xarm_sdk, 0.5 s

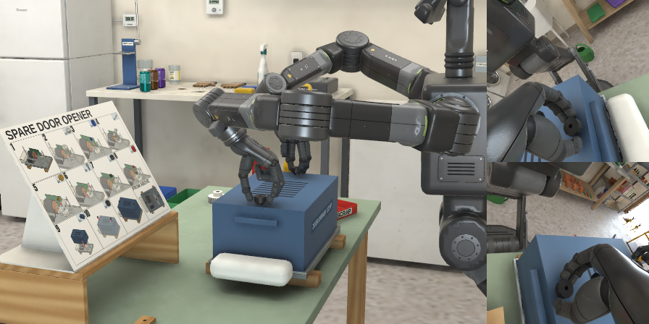R 398 -82 202, 0 0 -100, -69 73 0, 29, tips 15 25 124, 23 68 126, 6 68 126, -10 40 66, -22 39 60. L 422 216 203, 0 -2 -100, 98 18 0, 29, tips 15 -24 124, 24 -69 125, 6 -68 126, -10 -40 66, -22 -39 60. Base. Camera 59 1720 630, 25 -94 -22, -97 -26 0
right.set_servo_cartesian([398.0, -81.9, 202.0, 180.0, 0.0, -136.5])
right.set_gripper_position(252)
right.move_thumb(15.3, 24.8, 124.5)
right.move_index(23.4, 68.5, 125.7)
right.move_middle(6.3, 68.1, 125.8)
right.move_ring(-9.9, 40.2, 66.1)
right.move_little(-21.5, 39.2, 59.6)
left.set_servo_cartesian([422.1, 215.9, 202.6, -179.9, 0.9, 100.2])
left.set_gripper_position(256)
left.move_thumb(15.1, -24.4, 124.4)
left.move_index(23.5, -68.6, 125.3)
left.move_middle(6.0, -68.0, 125.7)
left.move_ring(-9.9, -40.1, 65.7)
left.move_little(-21.6, -39.1, 59.6)
base.move(0.0, 0.0, 0.0)

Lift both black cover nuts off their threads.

right.set_servo_cartesian([397.8, -82.0, 201.3, 180.3, 0.1, -116.6])
right.set_gripper_position(36)
right.move_thumb(17.1, 49.3, 117.5)
right.move_index(22.5, 54.8, 121.8)
right.move_middle(5.3, 54.3, 120.2)
right.move_ring(-9.9, 40.2, 62.3)
right.move_little(-20.5, 39.7, 55.7)
left.set_servo_cartesian([421.9, 216.8, 202.2, -179.9, 0.3, 120.5])
left.set_gripper_position(30)
left.move_thumb(17.6, -54.3, 114.5)
left.move_index(21.6, -53.1, 121.2)
left.move_middle(6.0, -52.3, 120.2)
left.move_ring(-9.9, -40.1, 62.7)
left.move_little(-20.5, -39.1, 56.6)
